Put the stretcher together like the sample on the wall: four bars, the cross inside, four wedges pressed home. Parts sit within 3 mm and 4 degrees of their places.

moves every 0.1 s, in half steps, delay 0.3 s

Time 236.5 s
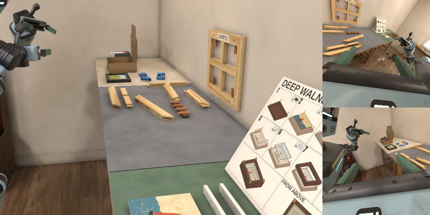C518 R384548562502510600600497499110e340593467 L363536658570521432436478426110e295580740

hold
R500494500 L500494500
R497478499e505490506 L497478499e502482499
R497460499e509480509 L497460499e500466496
R497450499501500497500e509466509 L498448501501500497500e500456496
R500448500e509460505 L500448500e505454496
R500456500e507464506 L499458498e500460496
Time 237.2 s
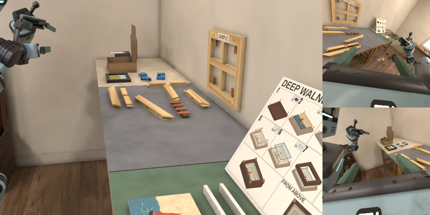C518 R383543562502510600600497499110e341590468 L362530658571521432436479426110e295575740

R502466499e503470507 L500466500e496466495
R503478501499500503500e498478510 L503478501499500503500e489474496
R503494503e495492509 L505494502e488486497
hold
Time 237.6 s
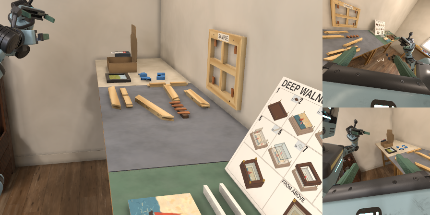C518 R383533562502509600600496499110e343582469 L362521658571521432435479426110e295566739

hold
hold
hold
B501499500
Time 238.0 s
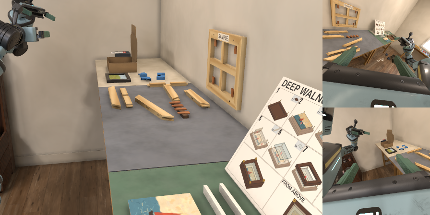C518 R384533563502510600600498499110e342581470 L363520658570521432436478427110e294565739

R500500500 L500500500 B507496499
B518491497
B530484494
B540478492
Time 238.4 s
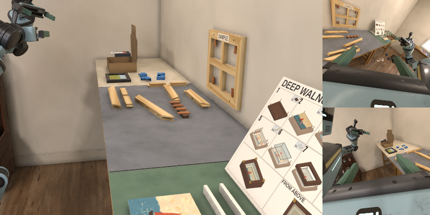C518 R384532562502510600600497498110e343581470 L363520658570521432436478427110e295565738

B547474491
B552471490
B553470490
B552471490
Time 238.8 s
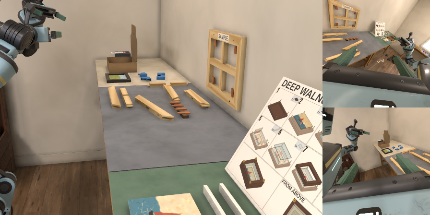C518 R402533556504510599600497496110e358581464 L383520652569521431434478428110e316565734

B548474491
B542477492
B533482494
B522488495
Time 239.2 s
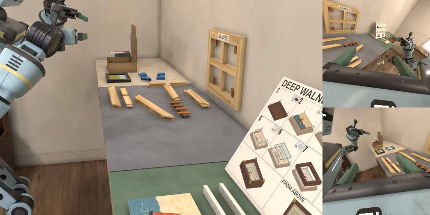C518 R427533545507510599600498493110e380581456 L411520642567521429432478430110e346565726

B510494498
hold
hold
hold
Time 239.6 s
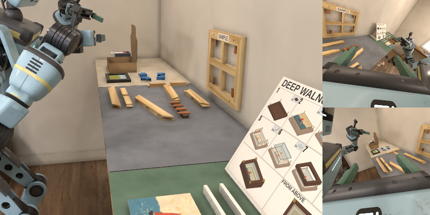C518 R438533540508510599600498492110e390581452 L424520637565522428431478431110e360565723

hold
hold
hold
hold
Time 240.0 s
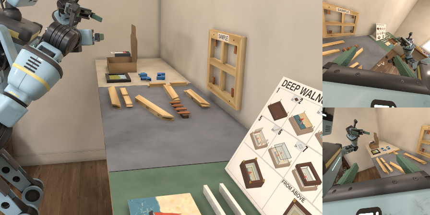C518 R437533541508510599600497492110e390581452 L422520638566521428431478431110e359565723

L503510503503502501495
L512524508507506501481
L520544515514512502500
L527564521520516504480
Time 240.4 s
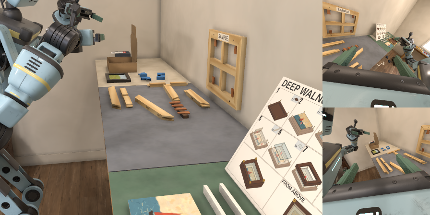C518 R437533541508510599600497492110e390581452 L423521638565522427431479431105e359565723

L537580527525520506500
L540590530529524506477
L543594531532524507500
L541596532532524507489
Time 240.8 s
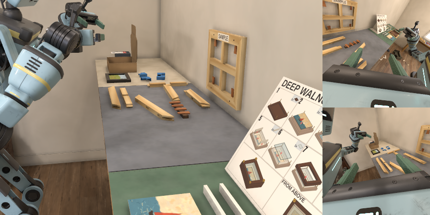C518 R437533541508510599600497492110e390581452 L429534643556534424423486437071e359570721

L538594531529524506500
L539594533527522507500
L538596531527522505500
L537596532528522505500
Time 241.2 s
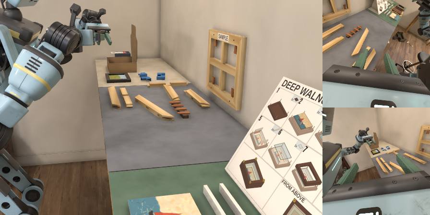C518 R437533541508510599600497492110e390581452 L438555650539554425413494451046e364574718

L537596532528520505500
L536594530527520505500
L535592524524518504500
L532588516521516503500
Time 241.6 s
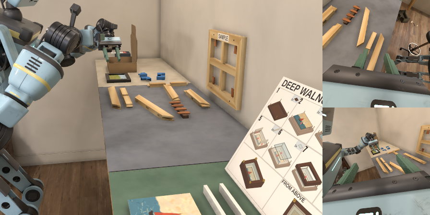C518 R437533541508510599600497492110e390581452 L446576657524570433406499465046e370577715

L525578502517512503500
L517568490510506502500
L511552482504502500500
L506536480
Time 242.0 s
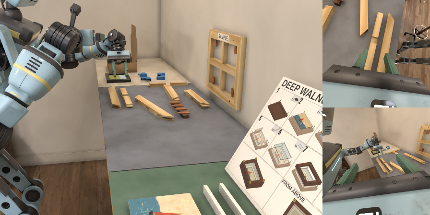C518 R437533541508510599600497492110e390581452 L453597660513581443403500478046e376579710

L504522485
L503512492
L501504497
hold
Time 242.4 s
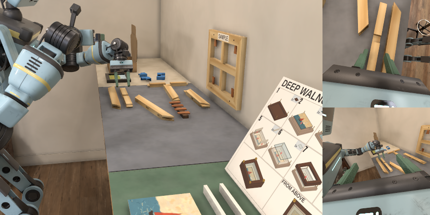C518 R437533541508510599600497492110e390581452 L455604656512582444402500478046e377583707

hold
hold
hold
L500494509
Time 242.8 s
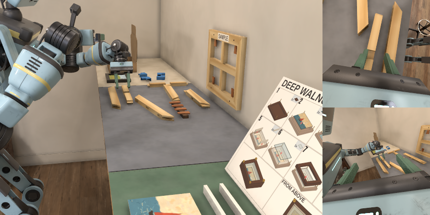C518 R437533541508510599600497492110e390581452 L455605656513582444402500478046e377583707

L499486522
L501474541500502500500
L500468557
L501470565
L502480561500502500500
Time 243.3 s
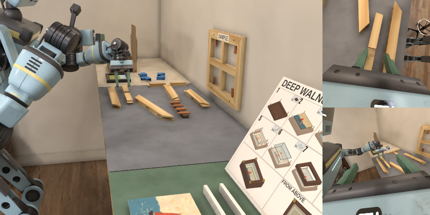C518 R437533541508510599600497492110e390581452 L455602661512582444402500479046e376581708

L502500539
L504520514503502501500
L506532493
L505532482500500500500
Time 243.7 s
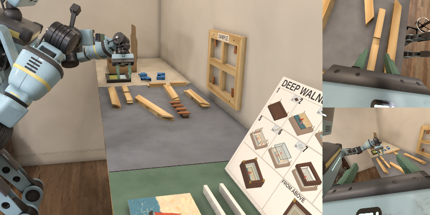C518 R437532541508510599600497492110e390581452 L455598673512581443402500480046e375577711

L501524484
L500512491
hold
hold
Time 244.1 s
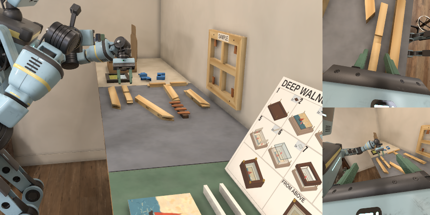C518 R437533541508510599600498492110e390581452 L456604671511582444402500480046e376580710

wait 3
L502506495
L503512492
L504522485
L504528480500502500500
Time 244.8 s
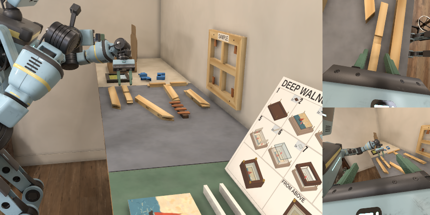C518 R437533541508510599600497492110e390581452 L456605670511582444402500480046e376580709

L504530480
L503526483
L502518486
L502510490
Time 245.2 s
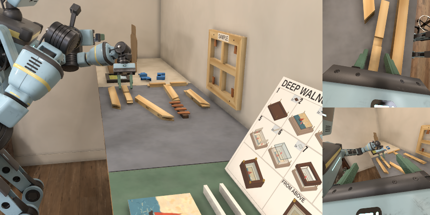C518 R437533541508510599600497492110e390581452 L457610666511582444402500481046e376583708

L501506497
hold
hold
L500498500500500500485
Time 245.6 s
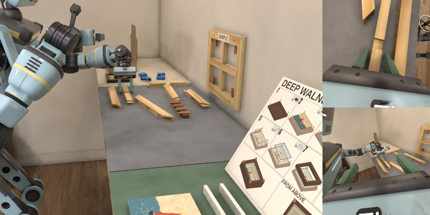C518 R437533541508510599600497492110e390581452 L457613664511582444402500481046e377584707

hold
hold
hold
L500500500500500500484
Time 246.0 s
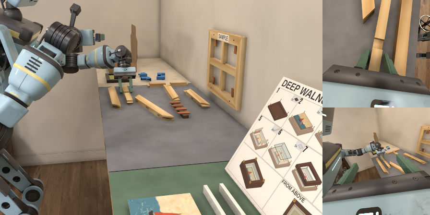C518 R437533541508510599600497492110e390581452 L457613664511582444402500481031e377584707

hold
hold
hold
hold
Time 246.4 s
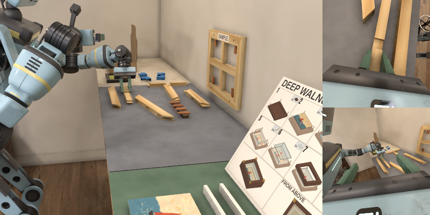C518 R437533541508510599600497492110e390581452 L457613664511582444402500481027e377584707

hold
R504502505500498504500 L500494500
R511504510498498510491 L500486500
R520504519495494518500 L501474497
R528506527495492527485 L500464496498500496500
R535508533493492532500e551472514 L499458489498502492500
R539510537492490535489e569494536 L501454482499502487500
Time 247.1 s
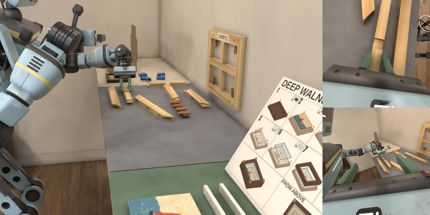C518 R439533543506511599600503494101e392576451 L457611664511582444402500481027e377583707

R544510544492488541500e577500548 L501452473496504482500
R548512548492488545489 L500452462495506476500
R550512552490486546500 L499452454495506469500
R550512552489486547490 L499450450493506466500
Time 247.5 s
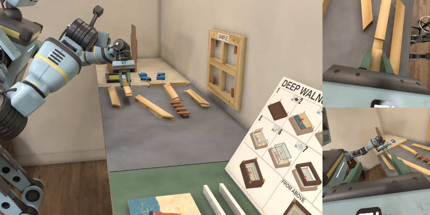C518 R447535550495517598596528500080e406573457 L457602661516580443402507482027e377581708

R549512550489486547500 L499450450493506466500
R547512549489486547495 L500450447495508465500
R540518548489486549500 L500450447495508465500
R532522547489488549500 L498454448493508466500
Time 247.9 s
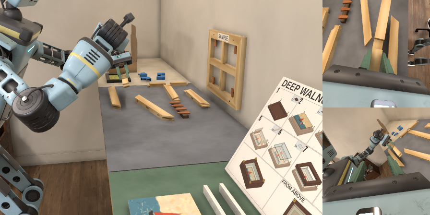C518 R458538561478519596580560506059e422572473 L457591651532573439405529486027e374583709

R523530545490488546500 L498456448495506465500
R512534541490486546500 L498456448494506463500
R507540539489486549500 L497460446494508463500
R505542540489486549497 L497464446495508465500
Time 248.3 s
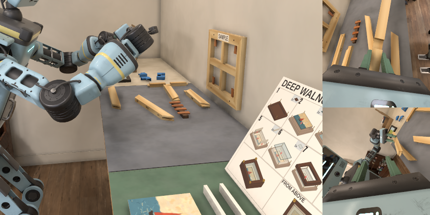C518 R466542572461516591551586507054e431571487 L457581639546560435416553490027e373585708

R503542540490486546497 L496464449493508466500
R502540539490486546500 L496464449493506466500
R504540538489486547500 L496464449495506465500
R504540538490486546500 L495468450495506465500e508530470
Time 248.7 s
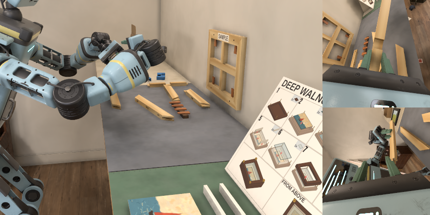C518 R467551581447505585516599504051e435574498 L457572627556544430433573492027e374590705

R504534533492488541500 L494470454495506469500
R504530527493492532500 L496474462495506476500
R502520519493494523500 L496480473498504481500
R501514513496496515500 L497488484499502487500
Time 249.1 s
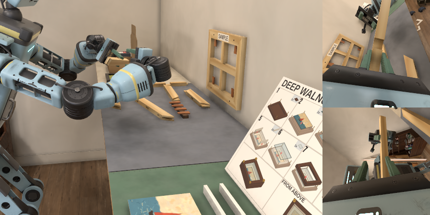C518 R468560589439491579481598496051e436578508 L456565616562526426454588492027e376596699

R502506508500498509500 L498494492
L500498496499502498500
hold
hold
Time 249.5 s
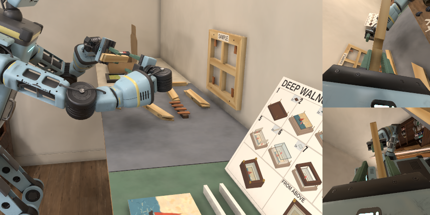C518 R468564593438483576465593492051e436580513 L455561611563517424465593491027e377597697

hold
R486496502
R469494505497500499495
R452490506
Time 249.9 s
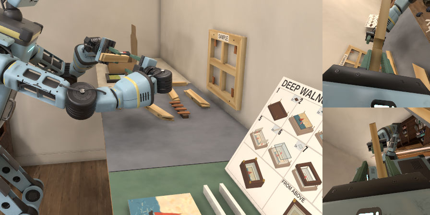C518 R468564593438483576465593492051e436580513 L456561611562516423465593491027e377597697

R442486509498498501500
R448486511
R458486510
R472490506
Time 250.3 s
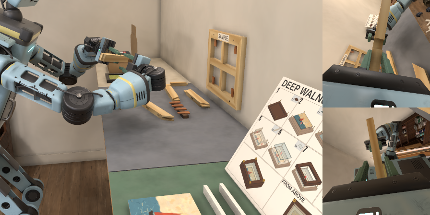C518 R459562595437485576465593490046e433583506 L455561611562516423465593491027e377597697

R485494505
R493498503
hold
hold
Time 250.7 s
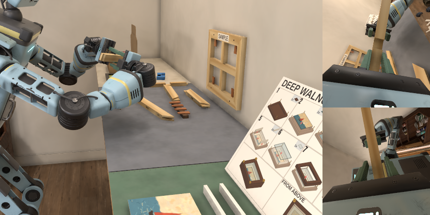C518 R452559597437484576465593490046e432585504 L456561611562516423465593491027e377597697

R500500500500500500485
hold
hold
hold
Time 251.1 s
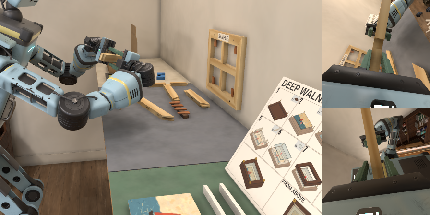C518 R452559597437484576465593490041e432585503 L456561611562516423465593491027e377597697

R502500499500500500483
hold
hold
R500500500
